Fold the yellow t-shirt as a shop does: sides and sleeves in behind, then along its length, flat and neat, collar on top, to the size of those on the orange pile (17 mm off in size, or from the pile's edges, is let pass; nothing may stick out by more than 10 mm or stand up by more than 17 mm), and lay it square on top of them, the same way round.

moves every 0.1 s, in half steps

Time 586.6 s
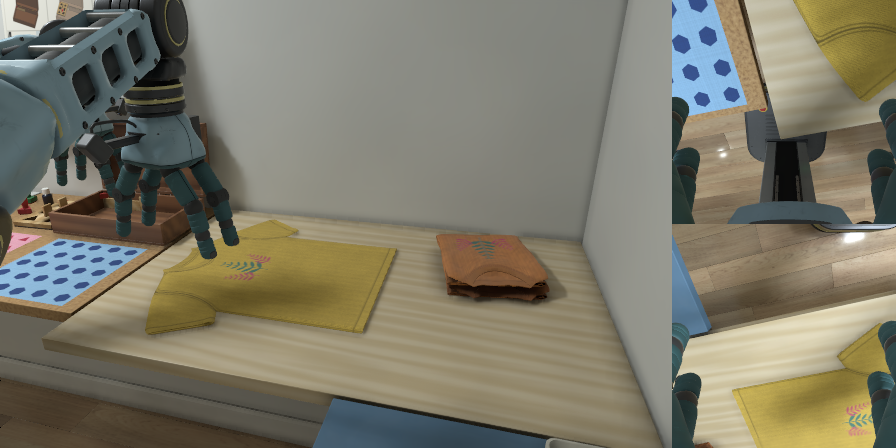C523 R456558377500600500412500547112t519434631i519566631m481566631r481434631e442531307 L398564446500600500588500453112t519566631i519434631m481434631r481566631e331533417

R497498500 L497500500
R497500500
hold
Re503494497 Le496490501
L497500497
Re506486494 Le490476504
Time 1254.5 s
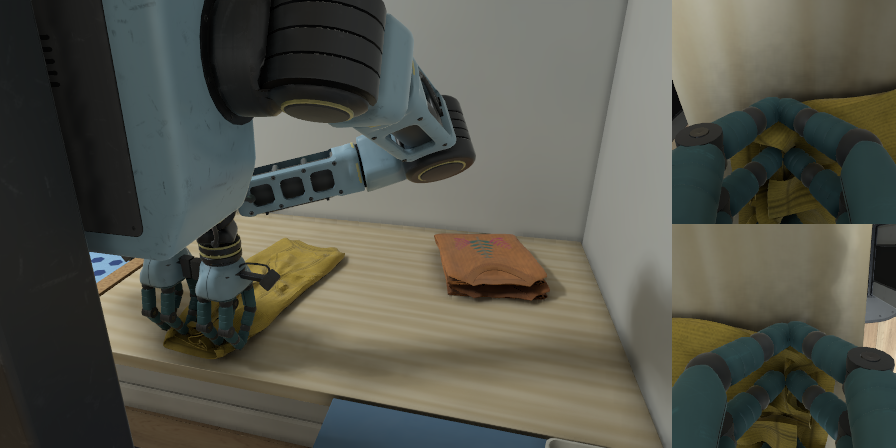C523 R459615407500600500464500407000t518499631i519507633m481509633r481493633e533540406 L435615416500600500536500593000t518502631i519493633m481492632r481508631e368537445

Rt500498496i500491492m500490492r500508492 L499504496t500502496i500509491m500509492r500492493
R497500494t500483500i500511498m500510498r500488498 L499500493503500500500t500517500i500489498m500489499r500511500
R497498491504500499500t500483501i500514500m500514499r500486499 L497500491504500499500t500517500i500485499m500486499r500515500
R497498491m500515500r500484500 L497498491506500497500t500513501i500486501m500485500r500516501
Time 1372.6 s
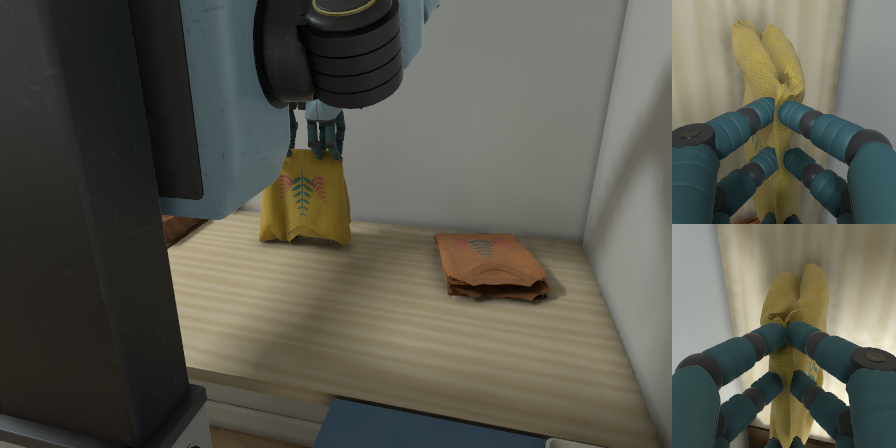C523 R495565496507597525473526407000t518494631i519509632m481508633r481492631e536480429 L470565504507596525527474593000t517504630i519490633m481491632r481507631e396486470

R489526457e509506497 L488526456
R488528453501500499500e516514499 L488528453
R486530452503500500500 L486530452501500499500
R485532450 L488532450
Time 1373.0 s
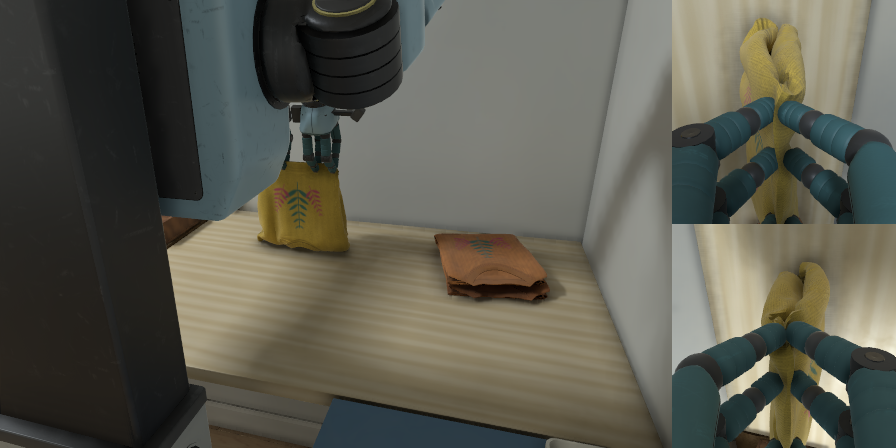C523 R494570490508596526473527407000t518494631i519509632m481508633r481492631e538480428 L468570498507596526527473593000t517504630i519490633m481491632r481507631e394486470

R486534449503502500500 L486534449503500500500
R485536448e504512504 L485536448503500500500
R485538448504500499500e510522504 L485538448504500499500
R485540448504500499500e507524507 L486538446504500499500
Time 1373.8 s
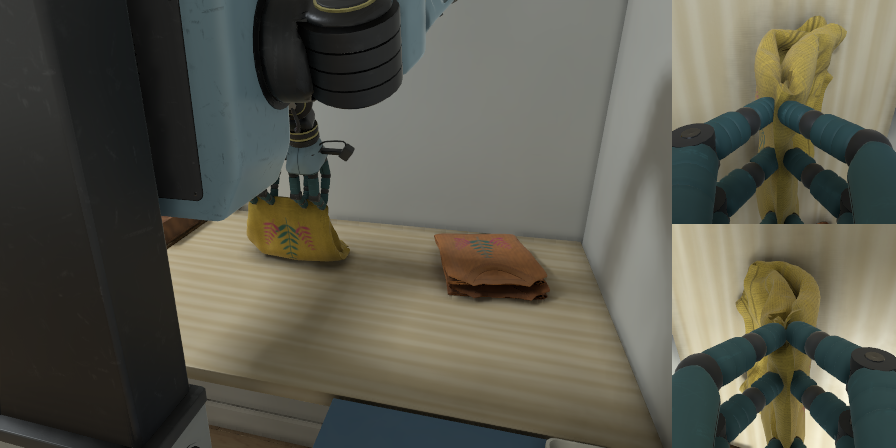C523 R489583473509595530473531409000t518494631i519509632m481508633r481492631e539486430 L463583481509595530527468591000t517504630i519490633m481491632r481507631e395488471

R486544455 L488544453506500500500
R489544457507500499500 L488544456506500500500
R488544459 L489542457507500499500
R489542463506500497500 L489542460
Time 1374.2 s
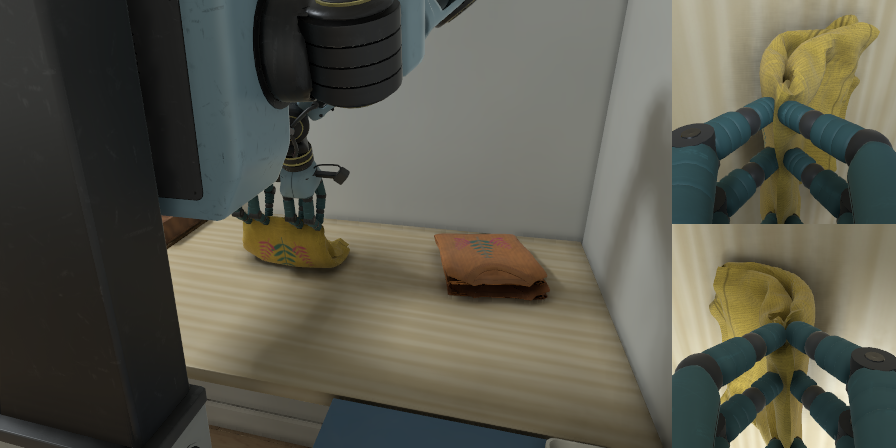C523 R486592465510594534474535410000t518494631i519509632m481508633r481492631e538492433 L460592472510594534526465590000t517504630i519490633m481491632r481507631e399492472

R490540465506500497500 L490540465506500497500
R492538466 L492540469
R492536469506500500500 L492538472504500499500
R492536472506500500500 L492536472504500499500
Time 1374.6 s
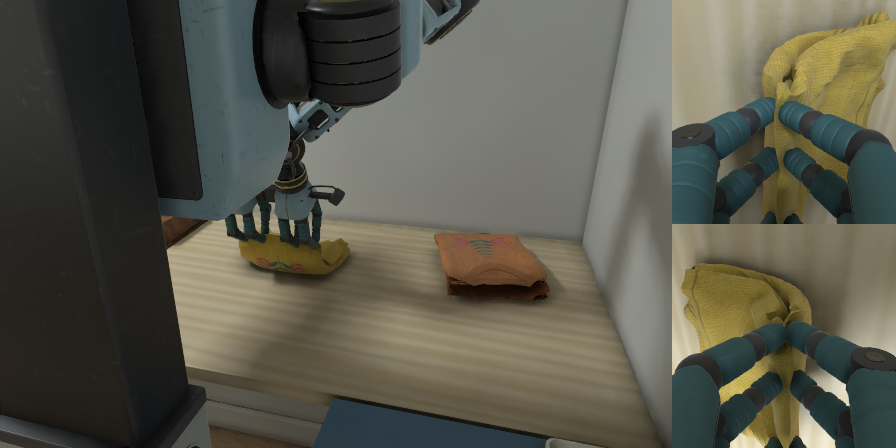C523 R485598459511592536474538411000t518494631i519509632m481508633r481492631e536497435 L459599467511593536526462589000t517504630i519490633m481491632r481507631e402497473

R492534474e481528513 L492532474504500499500
R493530476504500499500 L493530476504500499500
R493526479504500499500 L495526477504502499500
R495524480504500499500 L493526479504500499500
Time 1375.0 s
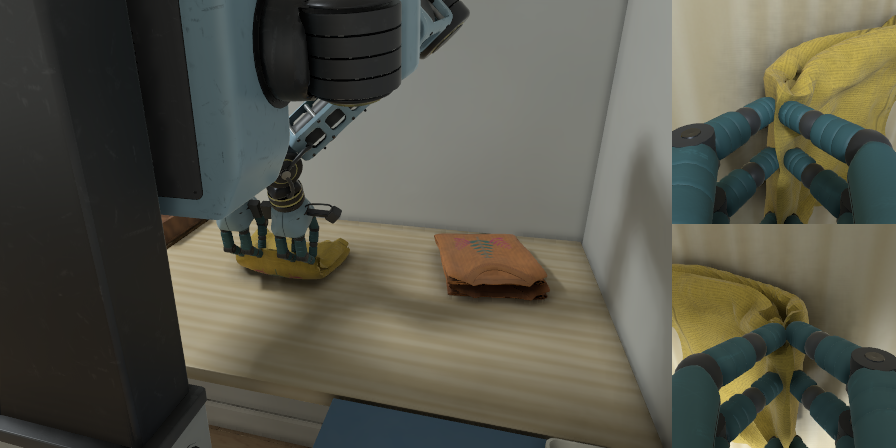C523 R483604456511591539475541412000t518494631i519509632m481508633r481492631e533502437 L458604463511592539525460588000t517504630i519490633m481491632r481507631e405503473

R496524482504500499500 L495522480504500499500e516520499
R495522483 L495522483504500499500e517520497
R496520484504500499500 L496520484
R496518484 L496518484503500500500
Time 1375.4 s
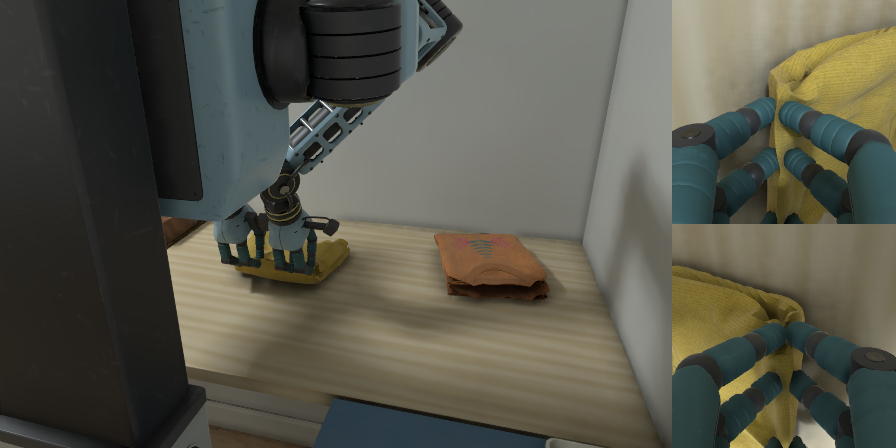C523 R483608453512591541475542413000t518494631i519509632m481508633r481492631e531507438 L457608460512590541525457587000t517504630i519490633m481491632r481507631e407506473

R496518484 L496518484503500500500
hold
hold
hold
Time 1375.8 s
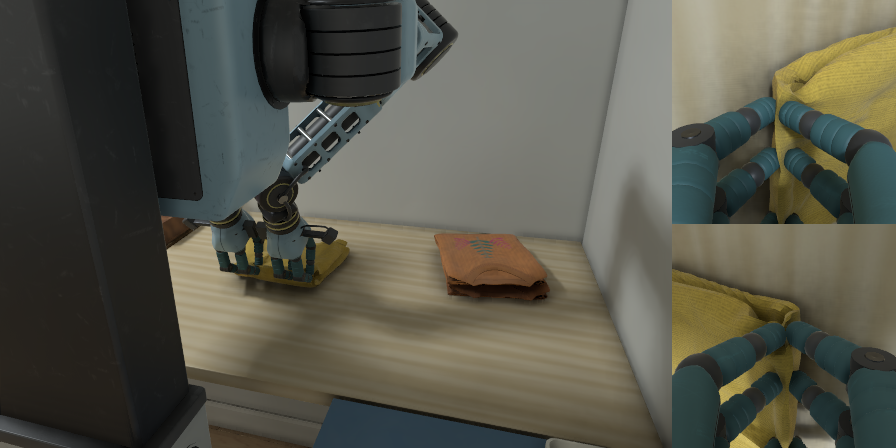C523 R482610451512590542475543413000t518494631i519509632m481508633r481492631e531509439 L456611459512590542525457587000t517504630i519490633m481491632r481507631e408509473

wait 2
R500500497t501528482i500460468m500459467r500537472 L499500499t501476484i500542467m500539469r500463471
Rt501512491i500477485m500477484r500520487 L499500496t501491494i500524485m500522486r500480487
R499500496t501492498i500502496m500503496r500496498 Lt501510500i500499496m500497497r500504498
R499500496t501485500i500512499m500512498r500487500 L499500496t501517502i500489499m500488500r500514501
Rt500484501i500515500m500514499r500485501 L499500496t501518502i500487499m500486500r500516501
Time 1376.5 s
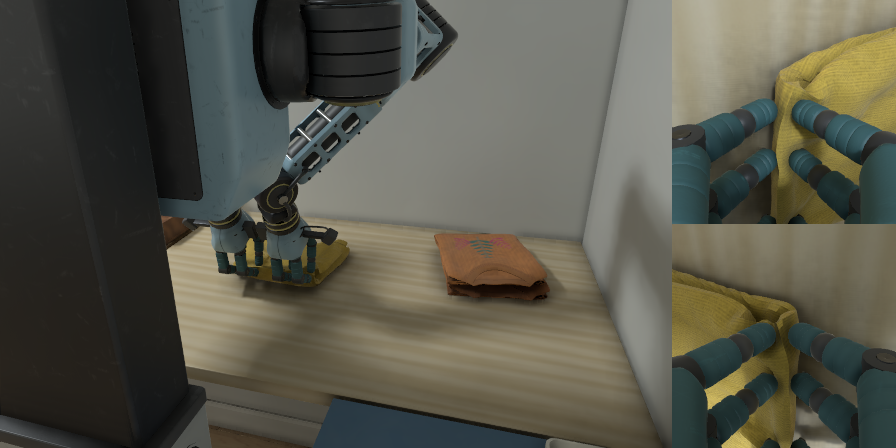C523 R482611451512590542475543413007t519487630i519511629m481512630r481488629e530509439 L456611458512590542525456586008t518512630i519488630m481488630r481511630e408509473

R499498496t500490502i500512502 L499498496t500511501i500489501m500489501
R497498494t500497501i500505501m500505501r500496501 L499498493t500503500i500496500m500496500r500505500
R499496493497500500500t500501500i500501500m500500501 L499496493497500500500r500501500
R499494493496500501500 L499494493496500501500r500499500
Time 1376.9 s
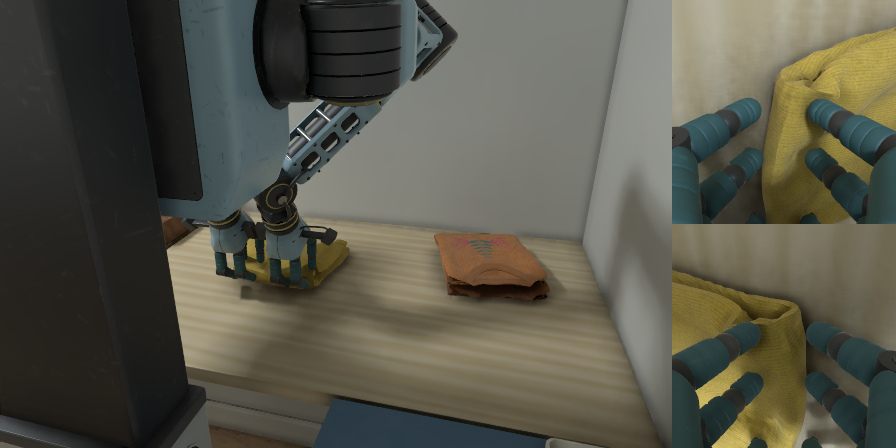C523 R482610450512590541475543413027t519478631i519522631m481522631r481478631e530509439 L456611458512590541525457587028t518522631i519478631m481478631r481522631e409509473

R499492493494500503500m500499500r500501500 L497492494493500501500t500499500
R497486494493502501500 L499486496491500503500
R499482496491502503500 L499482496491500503500
R500474500489500503500e513470493 L500474500490500504500
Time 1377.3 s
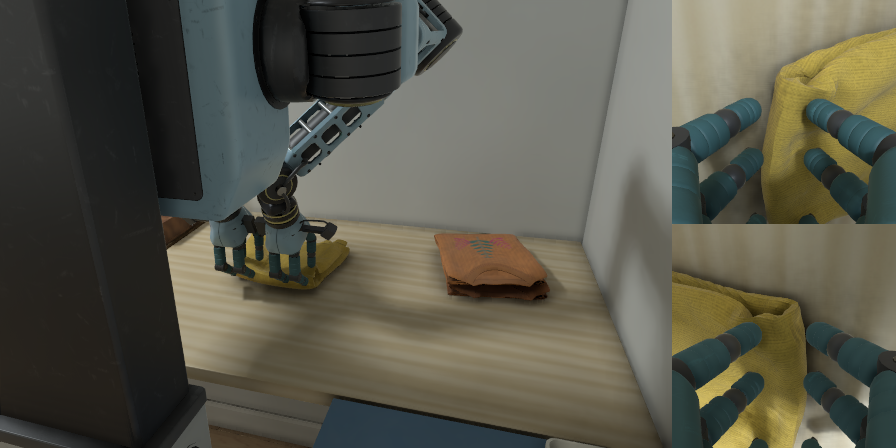C523 R482608449511592537474538411026t519479631i519521631m481521631r481478631e532507438 L456608457511592537526462589027t518521631i519478631m481478631r481522631e407507473

R500470503489500503500m500499500r500501500e513462493 L500470503489500503500
R503470509491500503500t500504499i500494499m500494498r500506498e518470490 L503470509490500501500t500496499i500506499m500506499r500494499
R503474514493500501500t500501500i500500501m500499500r500501500e523484489 L504474513493500501500t500499500i500501500m500501500r500499500
R504476518494500503500t500504499i500494498m500494498r500506498e533496485 L505476517494500503500t500495499i500508498m500508498r500492498
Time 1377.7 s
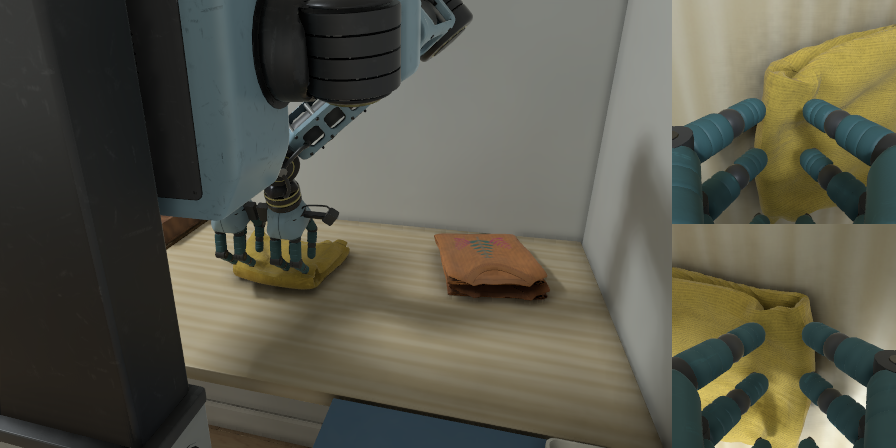C523 R482603451509594532473533409022t519481631i519519631m481518630r481481630e535502437 L456603459509594532526467591022t518519631i519481630m481481630r481519631e404502473

R505474523493500501500t500499501i500501501m500502501r500498501e528490486 L505474523494500503500t500501501i500499501m500499501r500501501
R508472526493500501500r500498501 L507472527493500501500i500498501m500498501r500502501
R508474531491500503500 L510472533493500501500e482470498
R510480538491500503500t500499500i500501500 L510480538490500501500t500501500e486478497
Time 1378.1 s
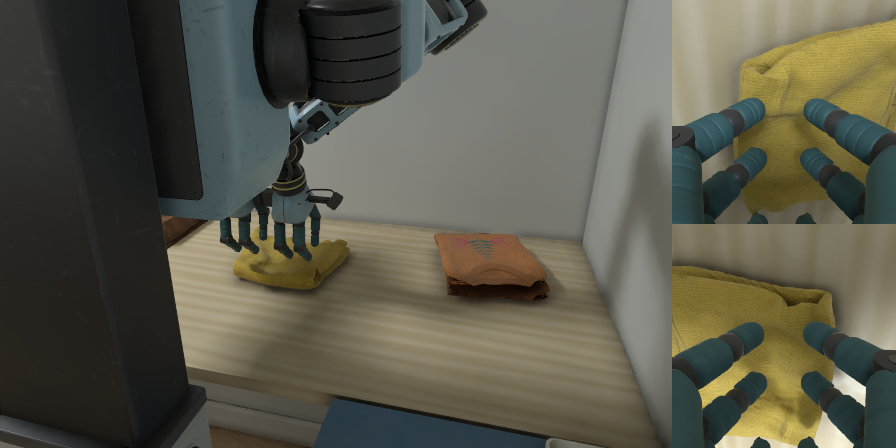C523 R484599456508596527473528408023t519480631i519520631m481519631r481480631e539500434 L458599464508596527527471592023t518520631i519481631m481480631r481519631e401498473

R514486545490500504500 L511486545489500503500
R521492553489500503500 L509494555489500503500
R526496558489500503500 L508496565489500503500e476514504
R530498563489500503500 L505498571489500503500e470528507
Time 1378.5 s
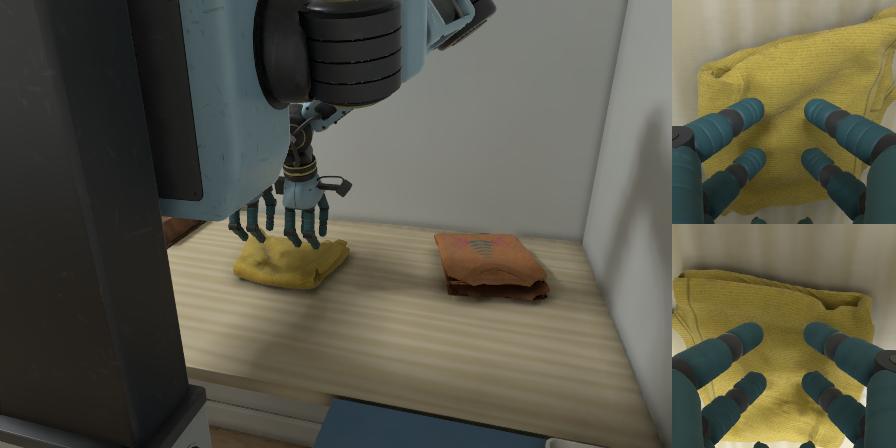C523 R487598465506598520473521406024t519480631i519520631m481520631r481480631e541499433 L460598473506598520527479594024t518520631i519480631m481480631r481520631e398496473

R530500565489500503500 L502500574487500504500
R530500565487500504500 L501502572489500503500
R529502561489500506500 L504502569489500503500
R523506555490500504500 L509504561491500503500
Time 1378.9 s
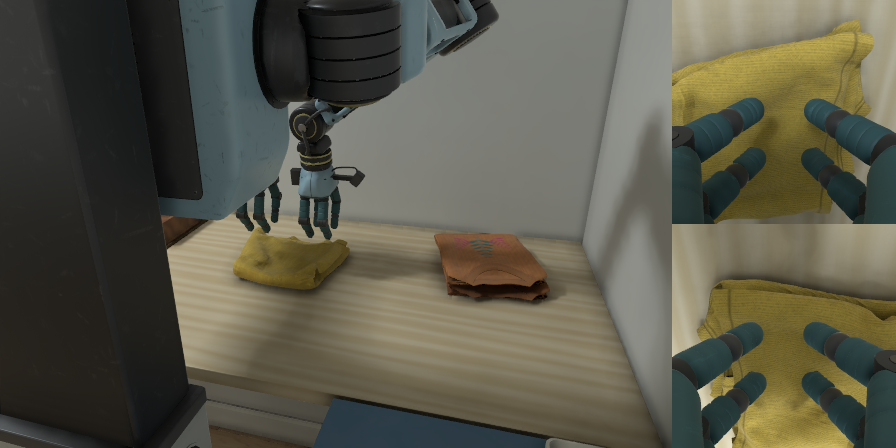C523 R493598476504599513472513405024t519480631i519520631m481520631r481480631e543501432 L461598486504599513528487595024t518520631i519480631m481480631r481520631e395501474

R518510550493500501500 L512508552491500503500
R512516544494500500500 L512516544494500503500
R512520538496500501500 L510522538496500501500
R510524533 L507524533497500500500
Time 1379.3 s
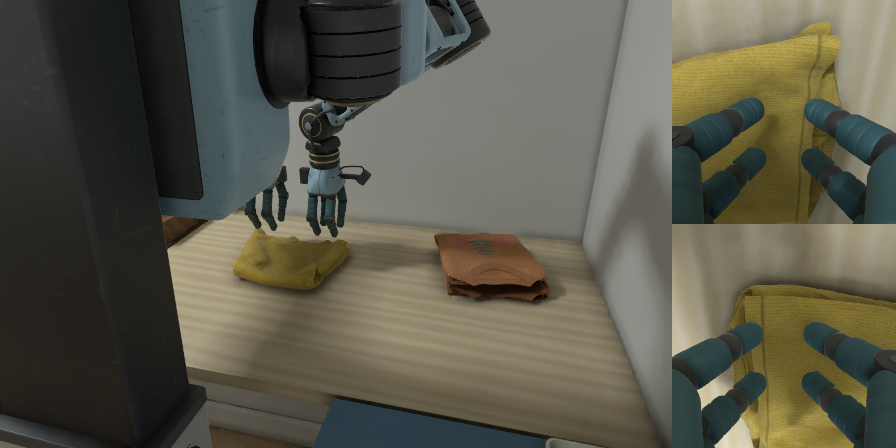C523 R495601483503600509472509404024t519480631i519520631m481520631r481480631e541505434 L463601493502600509528491596024t518520631i519480631m481480631r481520631e397506474

R508524526499500501500 L507524527497500500500
R507522521499500501500 L504524521
R504520516497500500500 L505520517499500501500
R501514510 L503512509
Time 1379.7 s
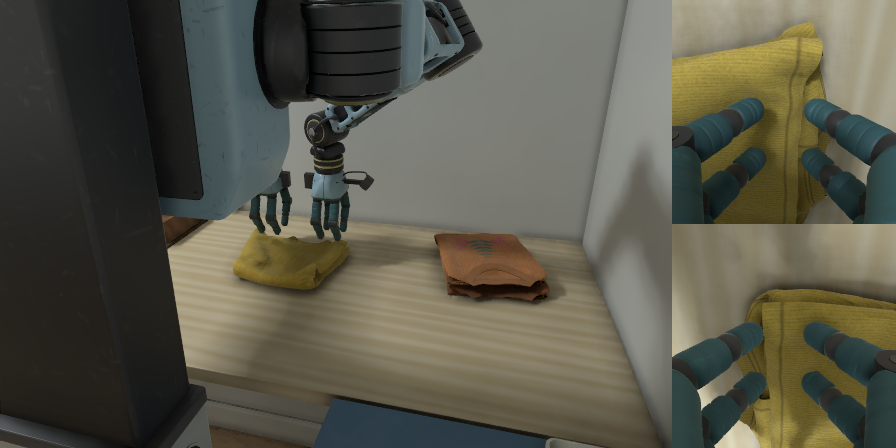C523 R496605488502600507472507404024t519480631i519520631m481520631r481480631e539509435 L464605498502600507528493596024t518520631i519480631m481480631r481520631e400510474

R500506503 L501504504
hold
hold
hold
R500502500 L499502499
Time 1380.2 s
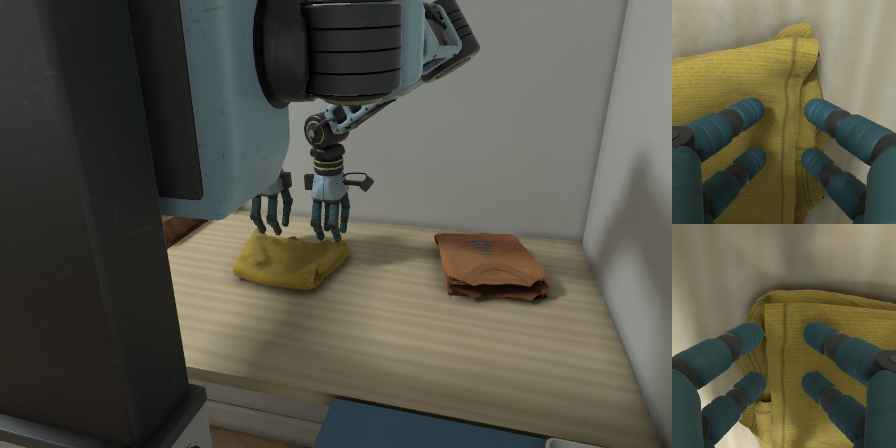C523 R497606488502600506472507404024t519480631i519520631m481520631r481480631e538510435 L464606498502600507528493596024t518520631i519480631m481480631r481520631e401511474

R501506501 L499506499
R500510503 L499510501
R500514503 L499514501
R499516501 L497516503
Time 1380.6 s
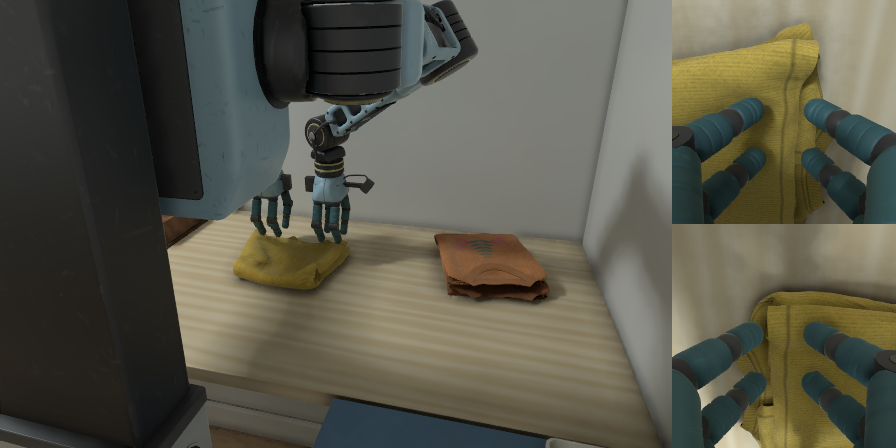C523 R497607489502600506472507404024t519480631i519520631m481520631r481480631e537511436 L464607499502600507528493596024t518520631i519480631m481480631r481520631e401512474

R499520501 L497520500
R499520501 L499522499
R500522500 L499522499
R500520497 L500520500
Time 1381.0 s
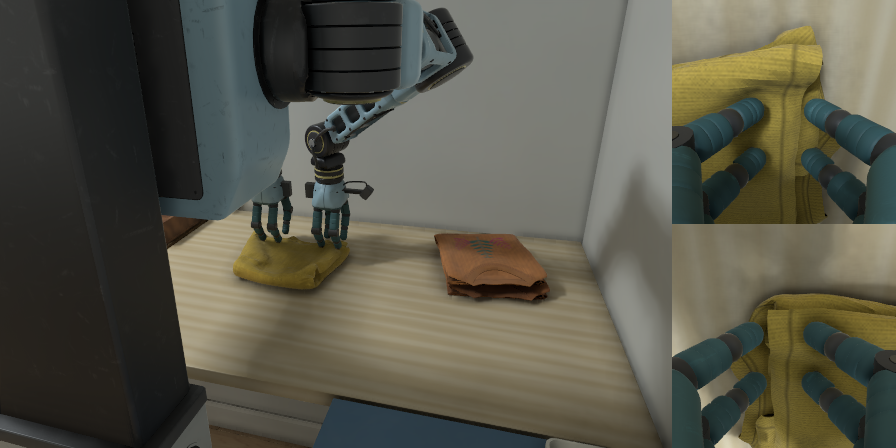C523 R497611490502600506472507404024t519480631i519520631m481520631r481480631e536514436 L464611499502600507528493596024t518520631i519480631m481480631r481520631e402515474

R500518497 L499516499
R500514497 L500514497
R500510497 L499510499
R500506497 L499506499
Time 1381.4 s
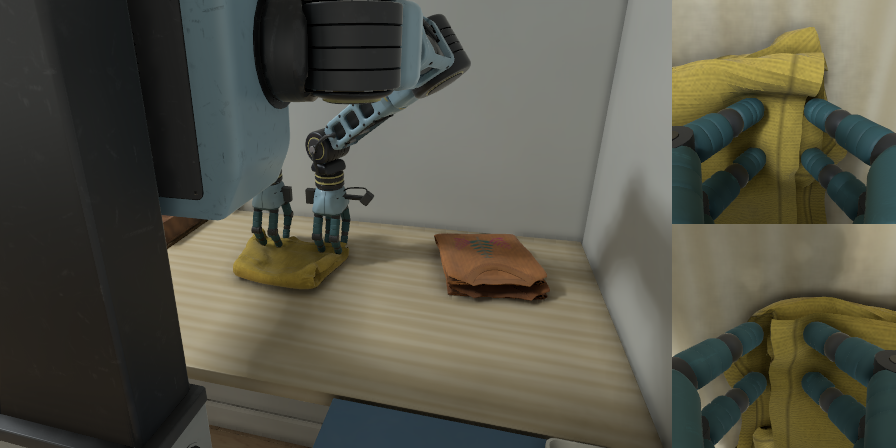C523 R497614490502600506472507404024t519480631i519520631m481520631r481480631e535516436 L464614499502600507528493596024t518520631i519480631m481480631r481520631e403517473

R499504499t500505500i500495500m500495500r500505500 L499504499t500495500i500505500m500505500r500495500
hold
R500502500t500505500m500495500r500505500 Lt500495500i500505500m500505500r500494500
R500500503t500505500i500495500m500495500r500505500 L501500501t500495500i500505500m500506500r500494500
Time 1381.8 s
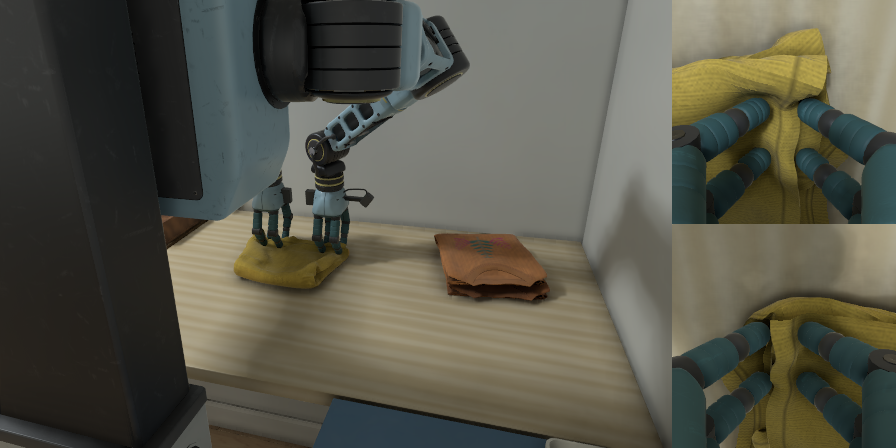C523 R497615490502600506472507404015t519485631i519516631m481516631r481484631e535516437 L464615499502600507528493596015t518515631i519484631m481484631r481515631e403517473

R501500504t500505500i500495500m500495500r500505500 L501500504t500495500i500506500m500506500r500494500
R501500504t500505500i500495500m500495500r500505500 L501500504t500495500i500506500m500506500r500494500
R501500504t500506500i500495500m500495500r500506500 L501500504t500495500i500506500m500506500r500494500
R501500504t500506500i500494500m500494500r500506500 L500500503t500495500i500506500m500506500r500494500
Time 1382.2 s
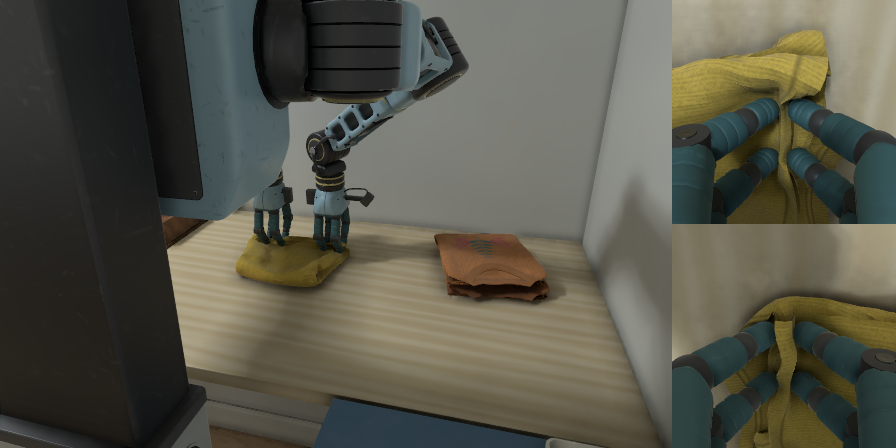C523 R497615491502600506472507404007t519489632i519513632m481511631r481489632e535517437 L464615500502600507528493596003t518509631i519490631m481490632r481509632e404517473

R501500504t500507499i500493499r500506499 L500500503t500494500i500506500m500507500r500494500
R501500504t500507499i500493499m500493499r500508499 L501500504t500494499i500507499m500508499r500493499
R501502504t500507499i500497499m500497499 L501500504t500492499i500503499m500504499r500491499
Rt500503498i500496498m500496498r500504498 L501500504t500486493i500521490m500521489r500479489
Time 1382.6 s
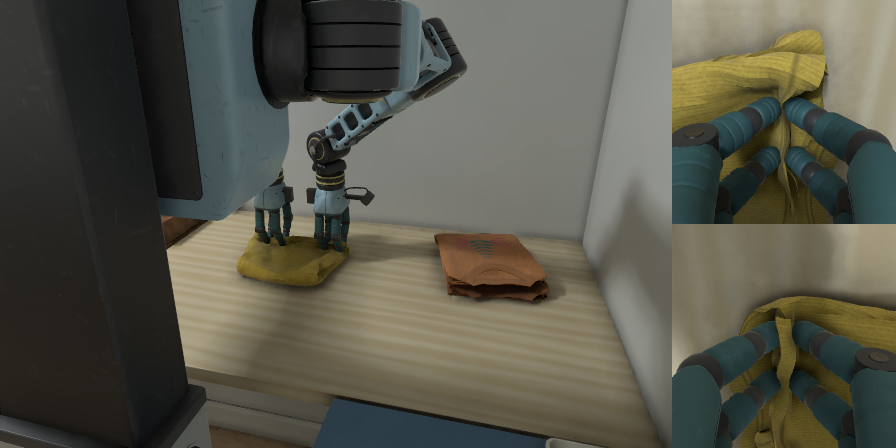C523 R497614492502600506472507404002t519494633i519512633m481510633r481491633e534517437 L464615501502600507528493596001t518507633i519490633m481491633r481508634e404518473

R501502501t500514492i500477489m500478489r500522488 L500500503t500475484i500537475m500537474r500463474
Rt500524485i500461476m500463476r500536475 Lt500467476i500547460m500547459r500455459
Rt500531478i500453462m500455463r500544462 Li500546461m500547460r500455460
Ri500454463 Lt500468477
Rm500457464
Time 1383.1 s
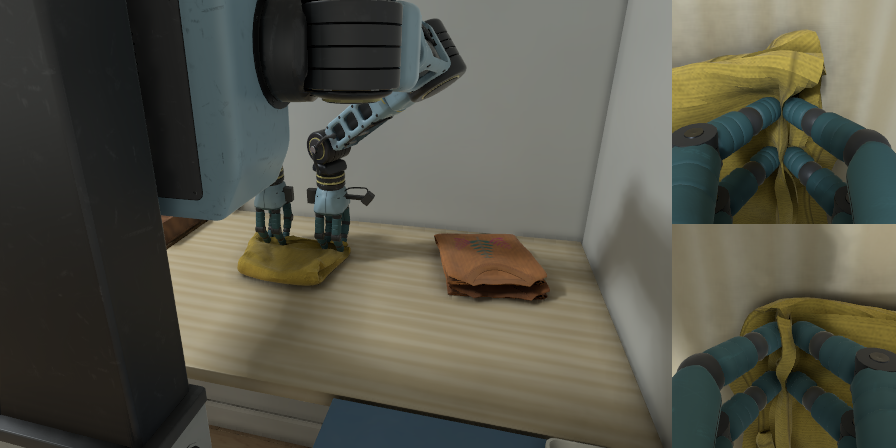C523 R497615492502600506472507404000t519495631i519511632m481508632r481492632e534517437 L464615501502600507528493596000t518506632i519491633m481491633r481507633e404518473

R501496499 L499496499
R500492497 L499492499
R500486497 L499486499
R499480496 L499480496
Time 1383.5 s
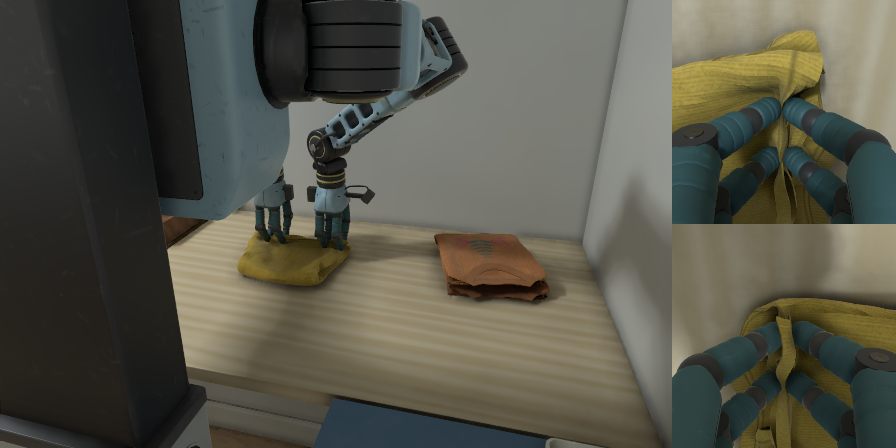C523 R497613492502600506472507404000t519495631i519511632m481508632r481492632e535516437 L464613502502600507528493596000t518506632i519491633m481491633r481507633e404517473

R497472491 L497474491
R497468489e507474499 L497468486
R496464484 L496462484
R495460483 L495460483
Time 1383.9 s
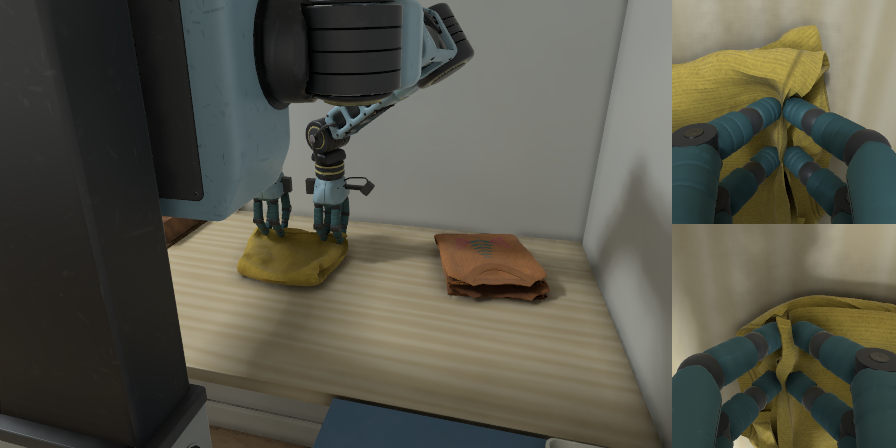C523 R497608490502600507472507404000t519495631i519511632m481508632r481492632e536512436 L464608500502600507528493596000t518506632i519491633m481491633r481507633e401513474

R495460480 L495460480
R493464479 L495464480
R496476484 L496476484
R499488490
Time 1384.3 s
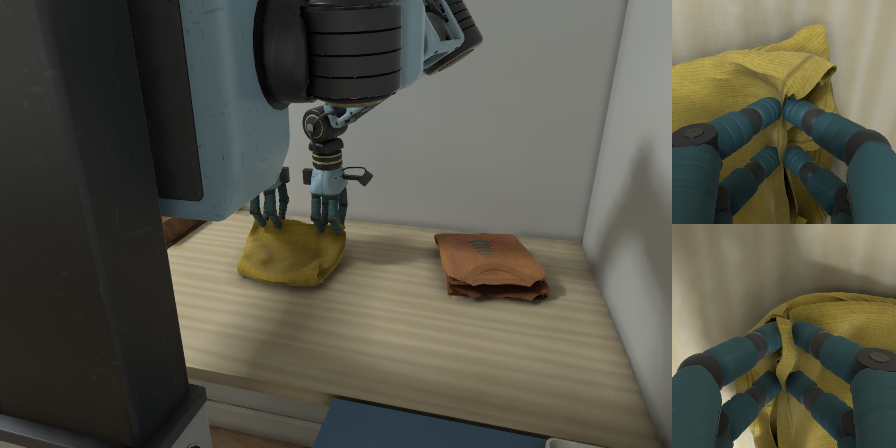C523 R496602487502600507472507404000t519495631i519511632m481508632r481492632e539507435 L463602497502600507528493596000t518506632i519491633m481491633r481507633e399509474

hold
hold
hold
L499498496
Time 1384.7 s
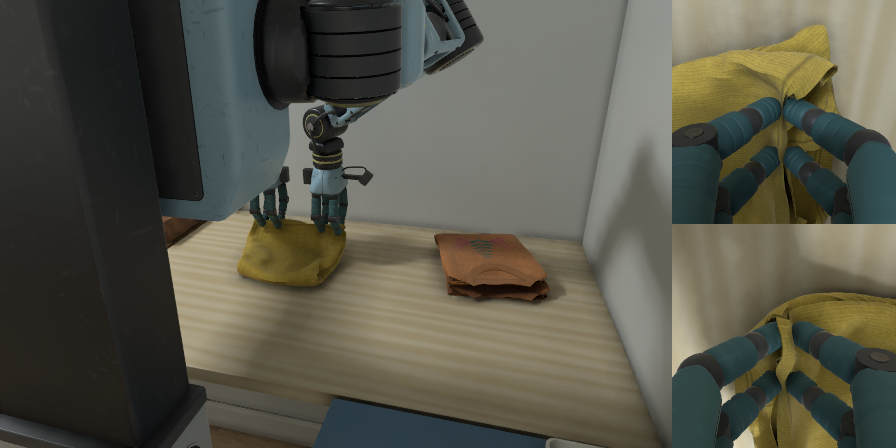C523 R496602487502600507472507404000t519495631i519511632m481508632r481492632e539507435 L463602497502600507528493596000t518506632i519491633m481491633r481507633e399509474

hold
R499496496
R497490494 L497490494
R497480489 L497480489e497486500
